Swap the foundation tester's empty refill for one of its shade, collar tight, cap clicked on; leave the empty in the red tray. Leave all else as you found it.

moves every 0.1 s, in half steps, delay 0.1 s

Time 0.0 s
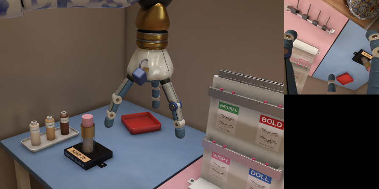C520 R507564382499600500428500569142t500418647i571541647m429541647e429511363

hold
R500496500
R500484500e500484500
R500470500e500468500
R500456500e500458500
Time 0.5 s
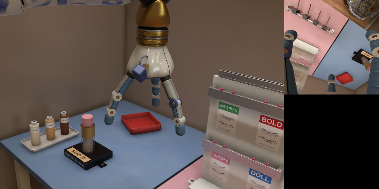C520 R507561382499600500428500569142t500418647i571541647m429541647e429510363

R500446500e502458500
R500448500e502458500
R500456498e500458500
R500460500e500458500
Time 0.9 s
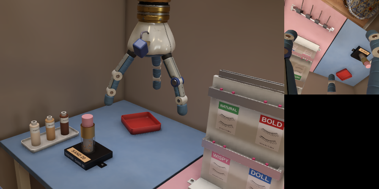C520 R507551382499600500428500569142t500418647i571541647m429541647e429501363

R500458500e500458500
R500458500e500458500
R500460500e500458500
R500460500e500458500
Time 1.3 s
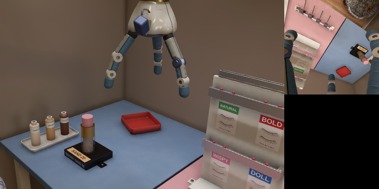C520 R507542382499600500428500569142t500418647i571541647m429541647e429492363

R500462500e500458500
R500472500e498458500
R500486500
hold
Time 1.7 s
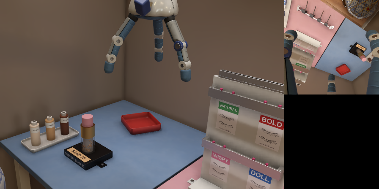C520 R507535382499600500428500569142t500418647i571541647m429541647e429483363

R500500500
hold
hold
hold
B505501507
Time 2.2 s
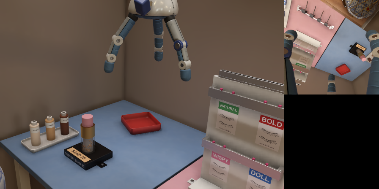C520 R507535382499600500428500569142t500418647i571541647m429541647e429482363

B513502520
B523503534
B531505546
B536507554
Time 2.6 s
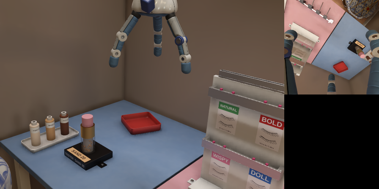C520 R508535396499600500423499564142t500418647i571541647m429541647e431482370

B538507557
B537507555
B534506550
B527504541
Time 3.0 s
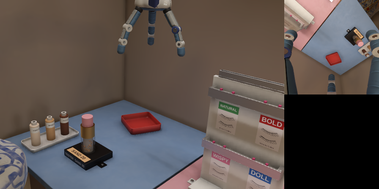C520 R508535426499600500415500552142t500418647i571541647m429541647e436482391

B518503528
B508501512
hold
hold
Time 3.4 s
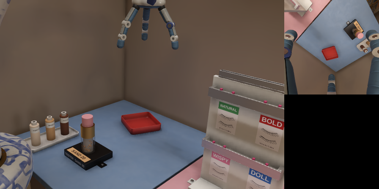C520 R506535444500600500410500545142t500418647i571541647m429541647e437482402

hold
hold
hold
hold
R492508501500530500500t500505500i496498500m504498500
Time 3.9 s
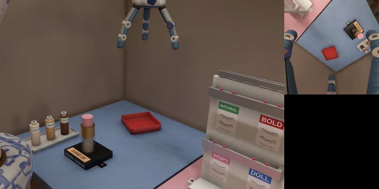C520 R506535443499600500411500545142t500418647i571541647m429541647e437482402

R483516505500562500500t500510500i491495500m509495500
R471526507502590500500t500511500i490494500m510494500
R463534510502608500500t500510500i491495500m509495500
R457540509500616500500t500507500i491495500m509495500
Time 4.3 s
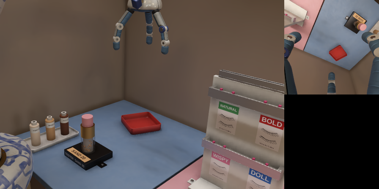C520 R504538444500600500428500569133t500426647i564537647m436537647e433481402

R453546512500618500500t500506500i491495500m509495500
R449548513500618500500t500505500i491495500m509495500
R449548513502620502500t500506500i491495500m509495500
R449548513502620502500t500507500i491494500m509494500
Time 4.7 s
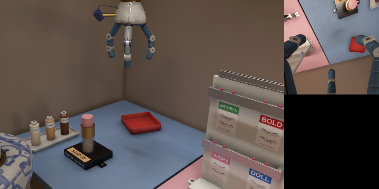C520 R493548447500600500515500599107t500436647i552530647m448530647e425478402

R449550513502618502500t500508500i491494500m509494500
R449550513500618502500t500508500i490494500m510494500
R451550512500620502500t500508500i490494500m510494500
R453550512500620502500t500508500i495497500m505498500
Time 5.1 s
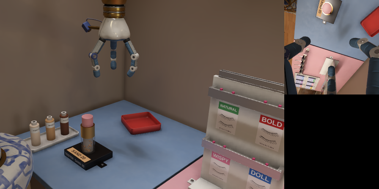C520 R482559449500600500586500552084t500445647i541524647m459524647e419477402

R453550510502618500500t500508500i495497500m505498500
R453552510502618500500t500511500m504498500
R455554512502620502500t500503499i494497498m506496498
R457558511500620502500t500514497i481489494m519489494
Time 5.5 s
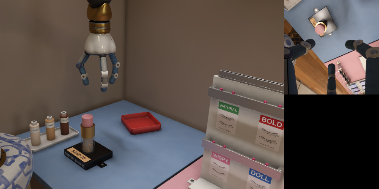C520 R472570452500600500595500467067t500456647i535520647m465520647e416476401

R461558511500620502500t500504500i499500500m500500499
R467554508502618500500t500510498i493496498m507496498
R475548506502616500500t500497501i509505502m491505502
R485540505500600500500m494504502
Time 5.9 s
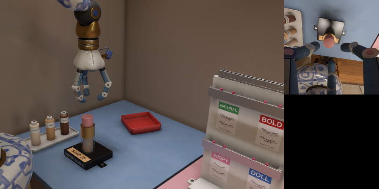C520 R464583454500600500535500406048t500465646i526515645m473515645e416476404

R494528503500578500500i507504502m493504502
R498514500502544500500
R498504500502516500500
R500500498
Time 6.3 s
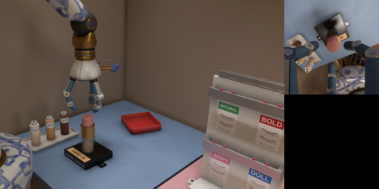C520 R462589454500600500479500402059t500462646i532518646m468519646e418477406

hold
hold
hold
R502522498t500501500i498499500m501499500
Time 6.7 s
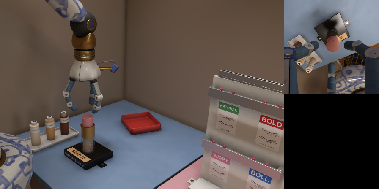C520 R461589454500600500478500402060t500462646i532519647m468519646e418477406

R501548496500502500500t500507499i490495498m509495498
R501574496t500502500i498499500m502499500e544516529
R502582498500504500500t500505499i493496498m506496499
R502570498500504500500t500515496i483490493m517490494
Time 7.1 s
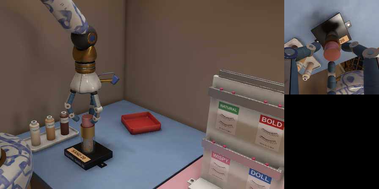C520 R462598454500600500477500403049t500466646i527516646m472516646e423479410

R500546500t500504501i497498501m503498501
R498520500t500501502i504502502m497502502
R500510500500502500500t500507498i489494496m512494496
Rt500520491i473484485m527485486
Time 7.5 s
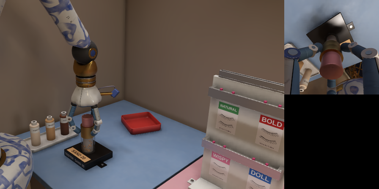C520 R462609453500600500475500403044t500470647i526515646m474515647e429482415

Rt500529484i464479475m536479475
Ri466480476m535480476
Rt500527486i466480477
R500496500m534481477
R500494500
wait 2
R502494500500470500500
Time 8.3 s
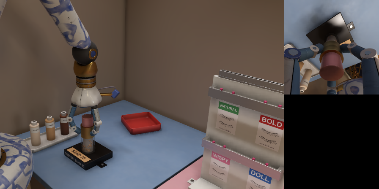C520 R462609453500600500474499403038t500473645i523514645m477513645e429482416

R502494500500436500500
R500494500500410500500i469477477
R498494500500394500500i471477478m538485476
R498494500500388500500
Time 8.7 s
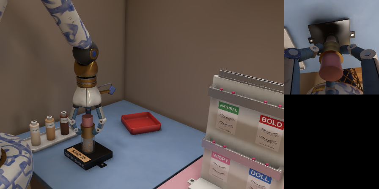C520 R462609453500600500523500403038t500473645i521515645m474510646e431482414

R500496498500386500500e517500479
R500496498500386500500
R500496498500386500500
R500496500500386500500i468478477
